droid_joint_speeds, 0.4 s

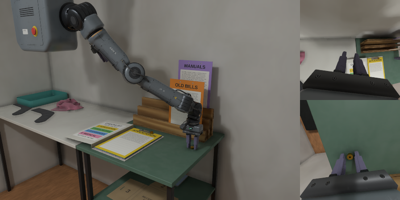R joints 20 30 30 30 -29 -60 -20, 387 -629 17, 0 0 -100, -9 100 0, 30. L joints 111 33 -112 130 -62 -21 -7, 451 87 426, 46 -18 -87, -20 -98 10, 24. Torso joints 691. Base. Camera -675 -1194 595, 75 60 -26, 62 -78 -1

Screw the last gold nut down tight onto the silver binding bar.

[0.00, 0.00, 0.00, 0.00, 0.00, 0.00, 0.00, 1.00, 0.00, 0.00, 0.00, 0.00, 0.00, 0.00, 0.00, 0.75, 0.000, 0.000, 0.000, 0.000]
